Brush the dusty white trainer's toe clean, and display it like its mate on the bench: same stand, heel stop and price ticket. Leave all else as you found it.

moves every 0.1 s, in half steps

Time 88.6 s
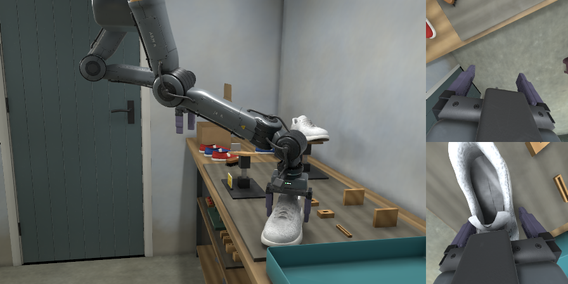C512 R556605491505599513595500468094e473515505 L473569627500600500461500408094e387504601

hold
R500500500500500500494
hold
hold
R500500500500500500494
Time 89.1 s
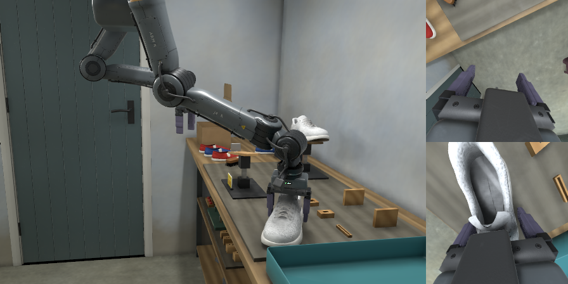C512 R556605491505599513595500468083e473515505 L473569627500600500461500408094e387504601

hold
R500500500500500500494
hold
R500500500500500500494
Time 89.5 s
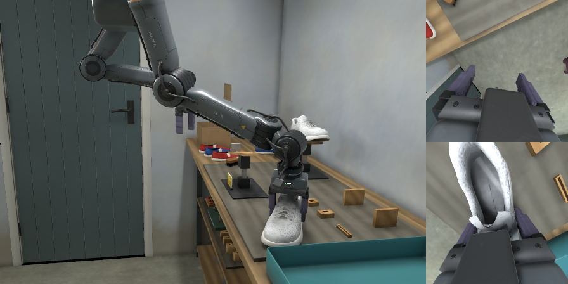C512 R556605491504599514595500468076e473515505 L473569627500600500461500408094e387504601

hold
hold
R500498497499500499494
R502484489
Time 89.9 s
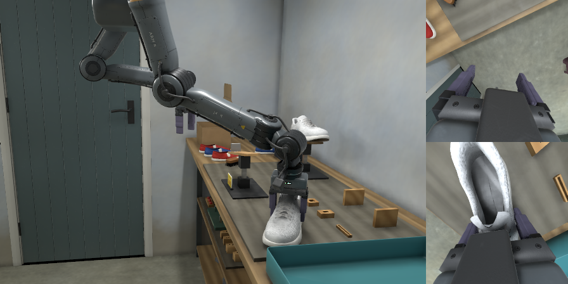C512 R556604490505599513595500468072e473515505 L473569627500600500461500408094e387504601

R504466474500500500494
R510444456500498500500
R512424438499496501504
R512414433497494500500 L504500501500496500500
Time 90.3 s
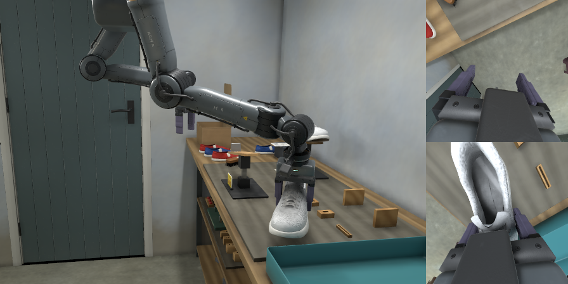C512 R558591479504599512595500470071e472516501 L473569627500600500461500408094e387504601

R510414434497492500500 L509500505500490500500
R507416447496492502504 L513500512500482497500
R506414463496490502500 L518500513500474497500
R498414493496488502500 L521500516499470499500
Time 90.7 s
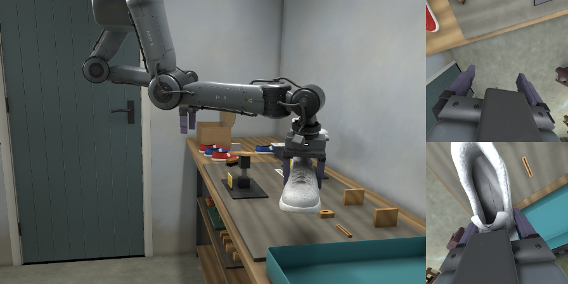C512 R559571469503599510597500477070e472516494 L476569630501600500476500403094e390506600

R490416520496490502500 L524500518500468497500
R484424545496490502500e478504480 L524500518500468497500
R481436561496490502500 L522500517500468497500
R479458583496488502500 L522500517500468497500
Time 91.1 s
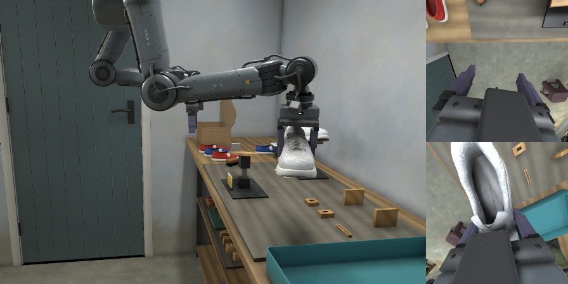C512 R555556480501600506599500485070e467517490 L481569634503600500501500400094e395509600

R475482601496488502500 L521500519501468496500
R471496614496490502500 L522500520501470496500
R473498615497490500500 L521500519500470497500
R474498616497488500500 L522498517501470499500
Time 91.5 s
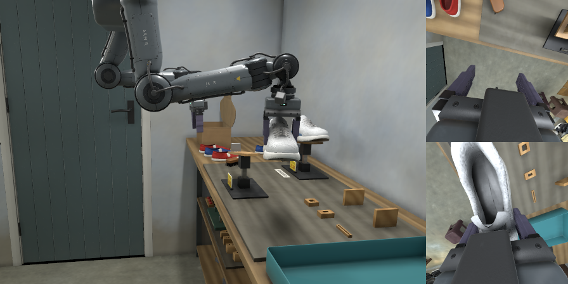C512 R549554505500600503600500493070e462518490 L486569638506600501525500403094e400511602

R473500618496490502500 L521498516501472499500
R473502618494490500500 L515500513501480499500
R474500616496488499500 L510500506500486497500
R474500616497488500500
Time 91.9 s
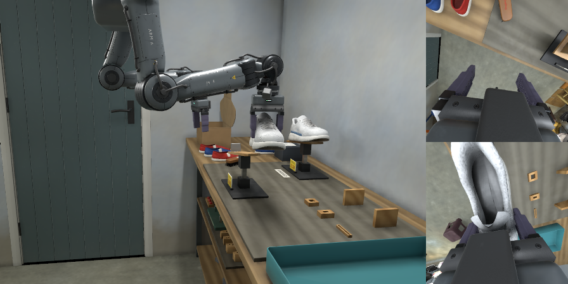C512 R543555528500600499600500501070e464518490 L489569640507600503538500408094e403513605

R474500619497490500500
R474500619497490500500
R473500618497490500500
R475510615496490499500
